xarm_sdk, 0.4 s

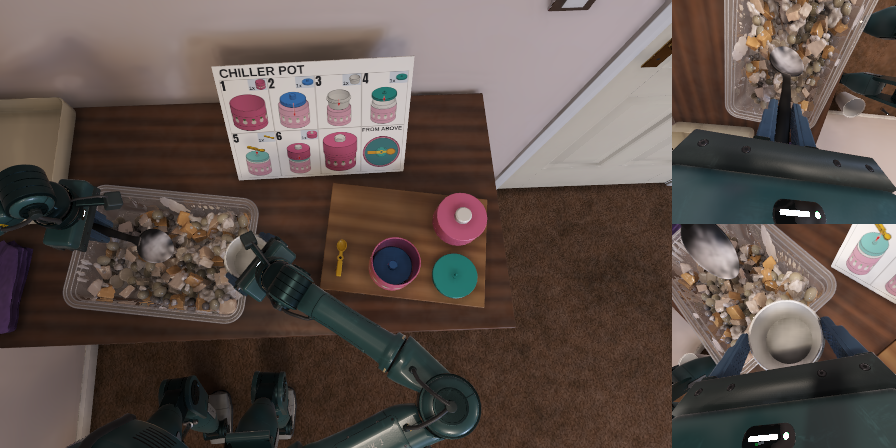R 444 -187 1015, 42 49 -76, 76 -65 0, 97. L 490 62 1120, -2 0 -100, -99 13 2, 19. Base. Camera 263 -361 1904, 26 -1 -97, -6 -100 0
right.set_servo_cartesian([444.1, -187.5, 1014.6, 179.9, -40.3, 49.5])
right.set_gripper_position(751)
left.set_servo_cartesian([489.6, 61.9, 1120.1, 179.0, -0.3, -97.7])
left.set_gripper_position(143)
base.move(0.0, 0.0, 0.0)

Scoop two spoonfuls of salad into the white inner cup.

right.set_servo_cartesian([443.8, -188.0, 1001.5, 180.0, -40.0, 49.4])
right.set_gripper_position(678)
left.set_servo_cartesian([491.7, 30.8, 1066.1, 179.1, -3.4, -96.7])
left.set_gripper_position(71)
base.move(-0.1, 0.1, 0.0)
